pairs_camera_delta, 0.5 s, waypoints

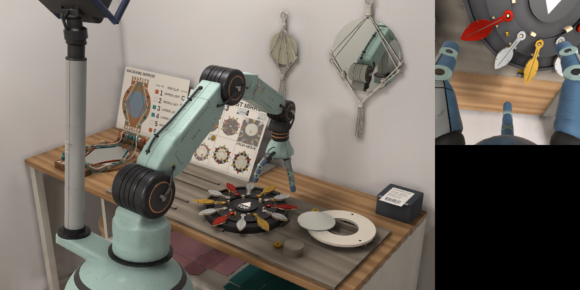R 213 117 1913, 2 93 38, -47 -32 82, 142, tips 0 -82 147, 70 40 147, -70 40 147. Base. Camera 950, -2 -92 -38

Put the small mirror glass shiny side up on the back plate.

position x=+31 y=+24 z=-49 rotation rx=-0.2 ry=-10.5 rz=-4.3 grip=-8 thumb thumb_x=+0 thumb_y=+8 thumb_z=+0 index index_x=-6 index_y=-4 index_z=+0 middle middle_x=+6 middle_y=-4 middle_z=+0 | base forward=+0 left=+0 turn_left=+0.0
